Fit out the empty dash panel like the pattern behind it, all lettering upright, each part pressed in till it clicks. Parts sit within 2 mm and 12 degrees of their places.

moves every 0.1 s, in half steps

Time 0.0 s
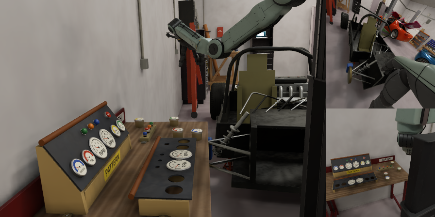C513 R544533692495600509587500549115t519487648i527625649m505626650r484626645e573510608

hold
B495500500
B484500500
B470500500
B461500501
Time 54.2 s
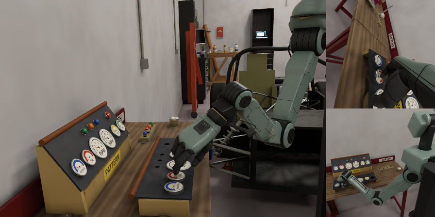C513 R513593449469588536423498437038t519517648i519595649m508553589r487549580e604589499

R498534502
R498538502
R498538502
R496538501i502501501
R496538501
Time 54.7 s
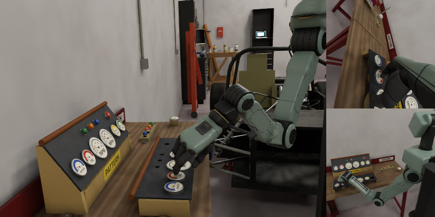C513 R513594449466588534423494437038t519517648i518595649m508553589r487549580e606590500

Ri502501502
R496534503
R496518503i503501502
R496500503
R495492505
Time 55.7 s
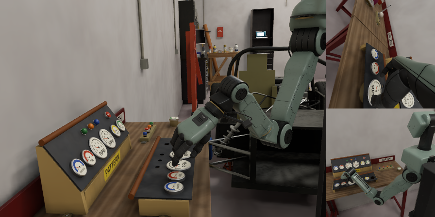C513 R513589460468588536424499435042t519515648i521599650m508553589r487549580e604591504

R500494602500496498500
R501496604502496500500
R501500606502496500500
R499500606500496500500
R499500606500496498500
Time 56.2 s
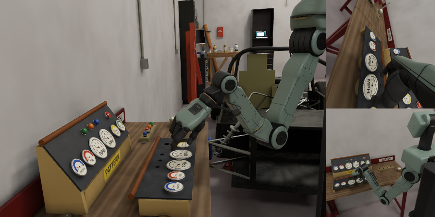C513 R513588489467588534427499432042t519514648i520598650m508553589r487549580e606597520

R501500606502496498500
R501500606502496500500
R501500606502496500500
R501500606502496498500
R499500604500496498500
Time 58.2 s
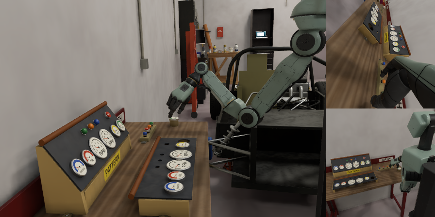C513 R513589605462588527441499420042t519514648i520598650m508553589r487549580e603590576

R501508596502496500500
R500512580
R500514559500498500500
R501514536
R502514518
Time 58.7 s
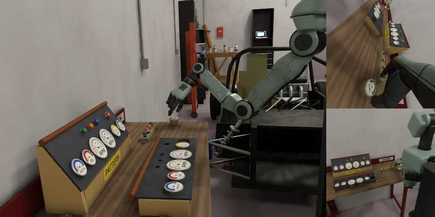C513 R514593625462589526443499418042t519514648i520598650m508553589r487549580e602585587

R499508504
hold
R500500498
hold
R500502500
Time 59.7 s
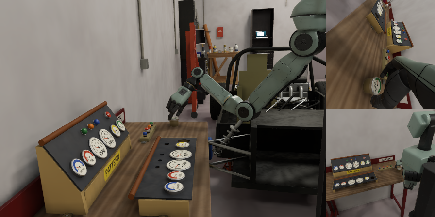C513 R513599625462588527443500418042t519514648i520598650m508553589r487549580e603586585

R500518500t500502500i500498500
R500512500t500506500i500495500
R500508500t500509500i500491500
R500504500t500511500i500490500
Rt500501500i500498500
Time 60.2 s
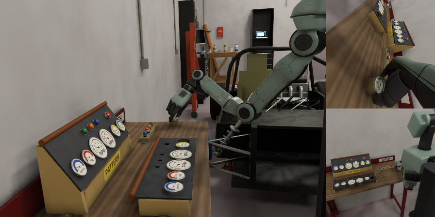C513 R513602625462588527443500418032t519521649i519592650m508553589r487549580e604587584

Rt501505499i501494499m500500498r500500498
Rt501511498i502488498m500500496r500500496
Rt501515497i502485497
Rm500500496r500500496
R502496500t501516498i502484498m500500496r500500497
R500488500m500500496r500500497
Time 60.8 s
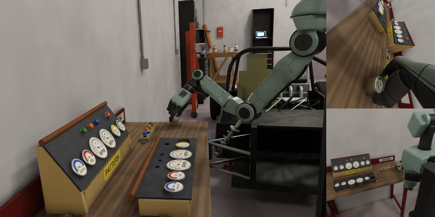C513 R513601625462588527443500418030t520523648i520590650m508553583r487549574e604587584

R500478500m500500496r500500497
R500472498
R500468498t501516497i501484497m500500496r500501497
R500468500
R500472500m500501497r500501497
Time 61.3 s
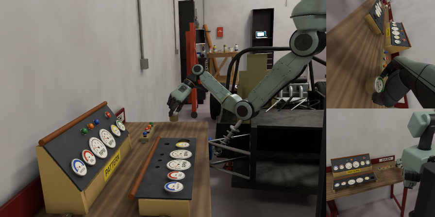C513 R513594625462588527443500418030t520523649i519590650m508553578r487550570e602585586

R502480500
R500488500m500501498r500501498
hold
hold
hold
R502492498
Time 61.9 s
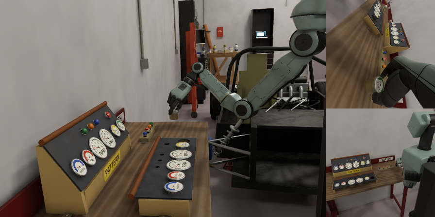C513 R513592625462588527443500418030t520523649i519590650m508554575r487551568e601584587

R502484491
R501480473500502500500
R501480453500506500500
R502482428500510500500
R504486409500512500500
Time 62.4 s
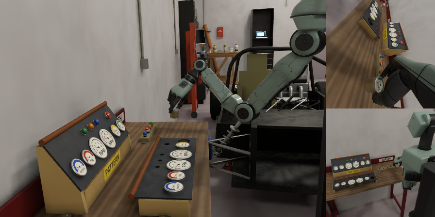C513 R514587613463588529438500421030t520523649i519590650m508554575r487551568e601587582

R505490403500514500500
R504492399500514500500
R504492397500514500500
R503494395498514500500
R503494395498514500500
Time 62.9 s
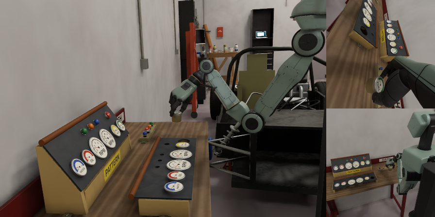C513 R515585585468588534428500431030t520523649i519590650m508554575r487551568e603595565

R504494397500514500500
R504494397500514500500
R503494395498514498500
R504494397498514498500
R504496397500512500500
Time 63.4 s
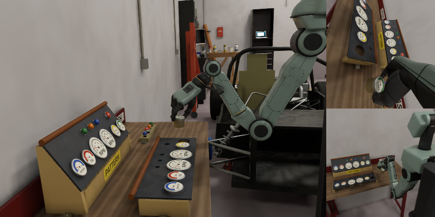C513 R516583559473589538419500441030t520523649i519590650m508554575r487551568e604598549

R504496397500512500500
R504496397498514500500
R504498401498514500500
R504500407500512500500
R503506422500510500500
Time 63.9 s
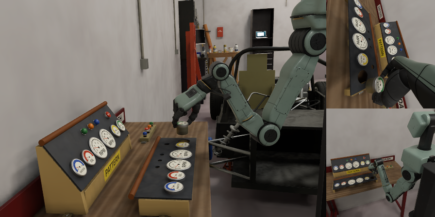C513 R517583530478588541412500452030t520523649i519590650m508554575r487551568e605599534

R502512440500508500500
R501516467
R500516488
R500510498
hold
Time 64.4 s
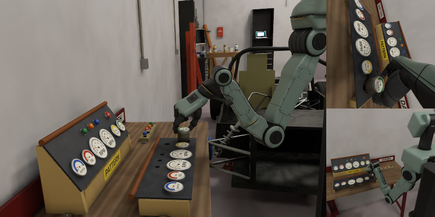C513 R518586523479588542411500455030t520523649i519590650m508554575r487551568e607599530

hold
hold
R500502500500502500500
R500504500500504500500
R502504500
R502504500
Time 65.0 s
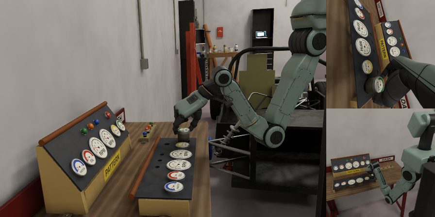C513 R518587523480589542410500456030t520523649i519590650m508554575r487551568e608600530

R500504500
R500504500t500516497r500501500
R500506500
R500506500
R500506500
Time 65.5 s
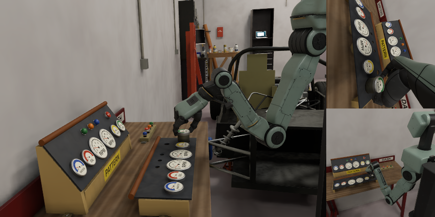C513 R518589523480588542410500456030t519523649i519590650m508554575r487552568e609600530

R500506500
hold
R500502500
hold
hold
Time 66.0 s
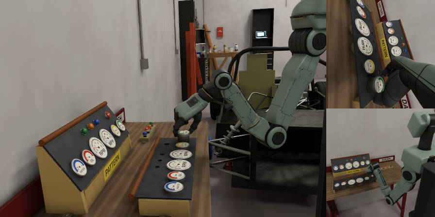C513 R518590523480588542410500456030t519523649i519590650m508554575r487552568e610601531

R502504500
R502512500
R500518500
R500520500
R500518500
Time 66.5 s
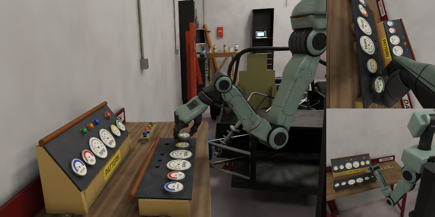C513 R518593523480588542410500456030t519523649i519590650m508554575r487552568e613602531

R500512500t500512498i502488498
R500506500t500504500i501496500
Rt500499500i500501500
hold
Ri500501500
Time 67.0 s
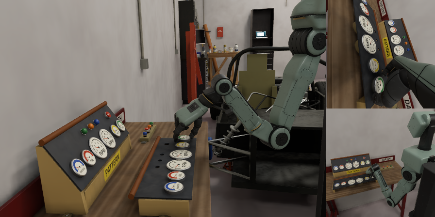C513 R518595523480588542410500456033t519521649i520591650m508554575r487552568e614602532

Rt500499500i500501500
Rt500497500i500503500
Rt500495500i500505500m500499504r500499503
Rt500496500i500504500m500498508r500499506
Rt500498500i500502500m500499510r500499506
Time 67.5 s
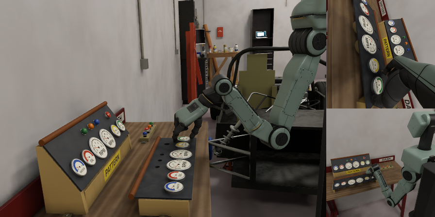C513 R518595523480588542410500456038t519517649i519596650m508553579r487551570e614602532

R500498500m500499508r500499507
R500492500m500500506r500499506
R500486502m500500504r500498505
R502482502
R509482504
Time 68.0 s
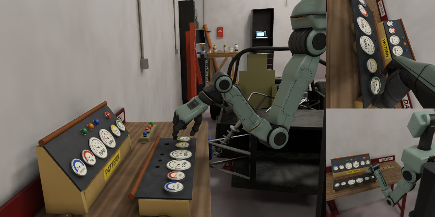C513 R518592524480588542410500456039t519516649i519596650m508552589r487548579e612602531

R520486510
R532492516
R536498517
R532502516
R520506510
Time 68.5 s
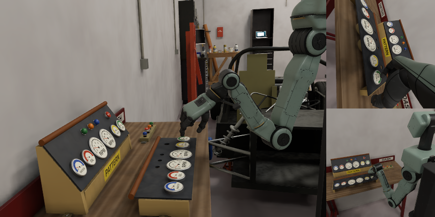C513 R526591528480588542410500456039t519516649i519596650m508552589r487548579e617603533

R507510505
R502512500
R500514500
R500518500i500499500
R500526500
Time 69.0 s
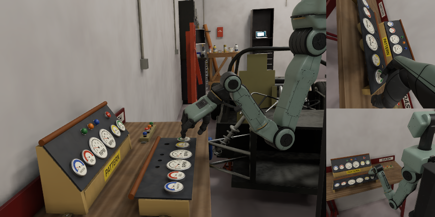C513 R527593527478588542410498456039t519516649i518596650m508552589r487548579e620604534

R500532502
R498538502
Ri502499501
hold
hold
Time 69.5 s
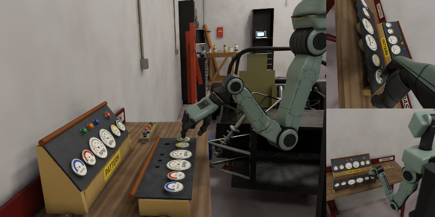C513 R527594527475588541410494456038t519516649i518595650m508552589r487548579e623605535

R498516502
R498498502i503500501
R493488504
R491482508503498493500t500502500i501498500
R482478524502492498500t500505500i499496500
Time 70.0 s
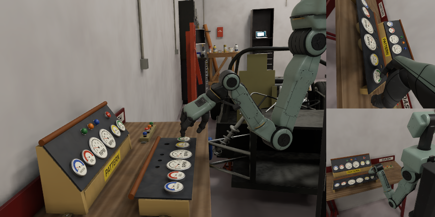C513 R525591529478588542411500455038t519517649i521595650m508552589r487548579e618604534

R466480542500486498500i498495500
R447488562500480498500t500504500i499495500
R436496576500476500500t500504500i500494500
R433500583500474502500t500504500
R432500585500472502500t500504500
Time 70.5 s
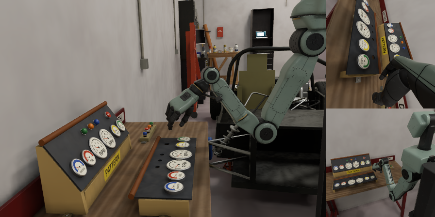C513 R509589548471588537422500437027t519524649i520587650m508552589r487548579e606600543

R432502585500472502500t500501500i500497499
R430502586500472502500t501505499i501493498m500500499r500500499
R429502584500472502500t500502500i500500499m500500501r500500501
R429502584501474504500t500501500i499502500
R433506583501474504500r500500501
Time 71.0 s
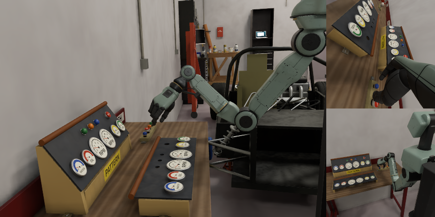C513 R490589571461588528442500419023t519527649i520585649m508552590r487548580e592590559

R434508579502474502500
R444514566502478502500
R457518550500484502500
R477520527500490502500
R492520510
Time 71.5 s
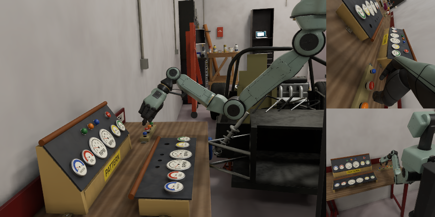C513 R478594584456587521456500410024t519526649i520586650m508552590r487548580e583579570

hold
R500504498
hold
hold
R500508500
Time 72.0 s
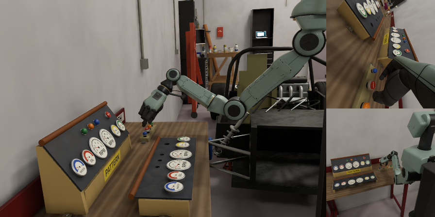C513 R478595584456587522455500411024t519526649i520586650m508552590r487548580e583579570

R498518500500498500500
R498524500
R498524500
R500522498
R500518498t500502500
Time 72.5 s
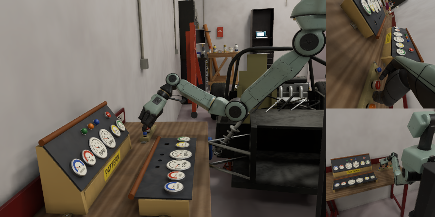C513 R477601584456587521456500410024t519526649i520586650m508552590r487548580e584581569

R500514500t500506500i500496500
R500510500t500509500i501493500
Rt500510500i501490501
Rt500504500i501491500
R502500500t500500499i500500499
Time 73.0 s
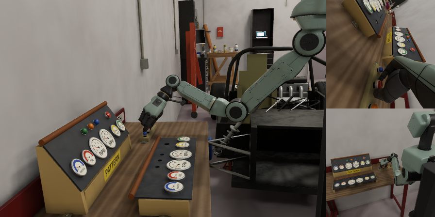C513 R477603584456587521456500410013t519533649i520579651m508552590r487548580e585581569

Rt501506498i501495498m500500498r500500498
Rt502514496i502490497m500499496r500500496
Rt502517496i502485496
R500494500m500500496r500500496
R500488500i502485496m500500496r500500497
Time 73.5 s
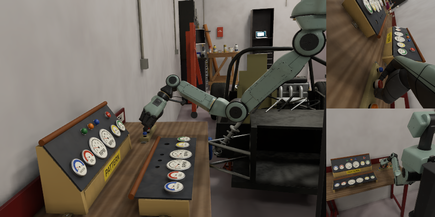C513 R477602584456587521456500410011t520535648i520579650m508552585r487548575e585581569

R500480500m500500496r500500497
R500474500m500500496r500500497
R500468500m500500496r500501497
R500468500
R500474500m500500496r500501497
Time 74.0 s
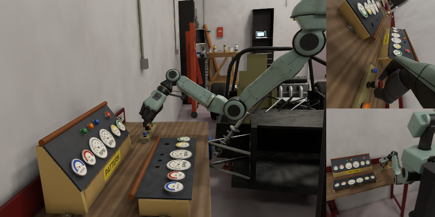C513 R477595584456587522456500410011t520535648i521579650m508552579r487549571e583579570

R500480500
hold
R500496498m500502499r500501498
hold
R500500500
Rm500501499r499501499
hold
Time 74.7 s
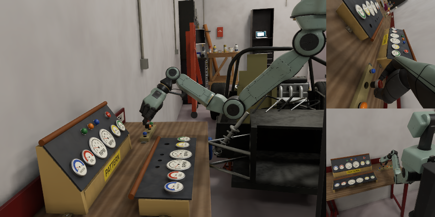C513 R477593584456587521456500410012t520535648i521579650m508554576r487551567e582578570

R500496498
R501488496
R505480485500502500500
R511476465500506500500
R521478441500510500500
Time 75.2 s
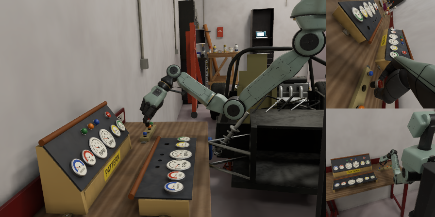C513 R479589581456587522454500411012t520535648i521579650m508554575r486551567e582579568

R527482421500514500500
R530484408500516498500
R533488401500516498500
R533490399500516500500
R533492399500518500500
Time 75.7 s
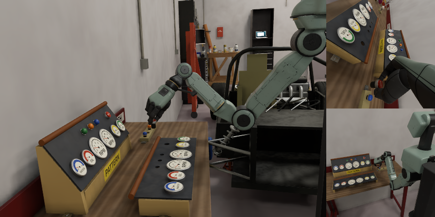C513 R487585556460587528442500419012t520535648i521579650m508554575r486551567e588588553

R533492399500518500500
R533492399500516500500
R533492401500516498500
R531494404500516498500
R528500415498514500500
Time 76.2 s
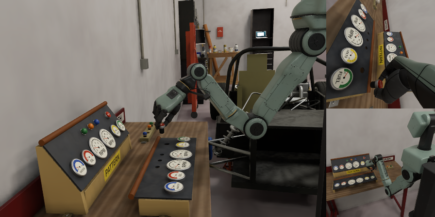C513 R496583529466587535429500430012t520535648i521579650m508554575r486551567e594593537

R523508430498510500500
R515514454500506500500
R506516478500504500500
R503516493
hold
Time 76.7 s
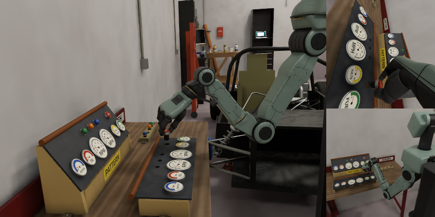C513 R500586518468587536425500434012t520535648i521579650m508554575r486551567e598595531

hold
hold
R498504500500498500500
R498510502
R500514502498498500500
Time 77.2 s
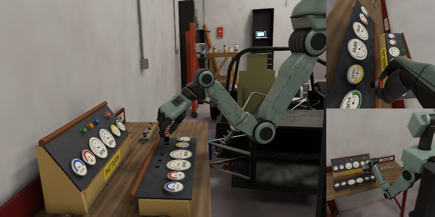C513 R500588518468588536425500434012t520535648i521579650m508554575r486551567e599595532

R500514500
R500512500
R502508500
R502506500
R500506500
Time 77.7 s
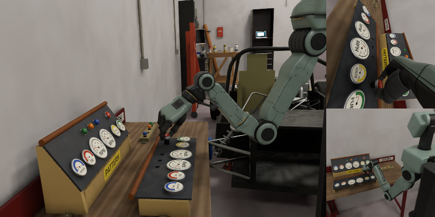C513 R500591518467588535426499433012t520535648i521579650m508554575r486551567e601596532

R500508500
R500506500
R500504500
hold
hold
hold
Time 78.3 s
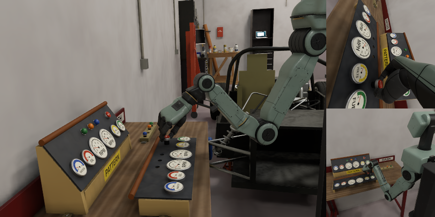C513 R500592518467588535426499433012t520535648i521579650m508554575r486551567e602597533

R500506500
R500512500
R500516500
R500514500t501511497i501488497
Rt500504499i500496499
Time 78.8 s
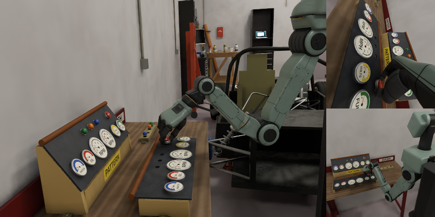C513 R500595518467588535426499433013t520535648i520579650m508554575r486551567e603598533

Rt500499500i500501500
R500500500
Rt500499500i500501500
hold
Rt500498500i500502500
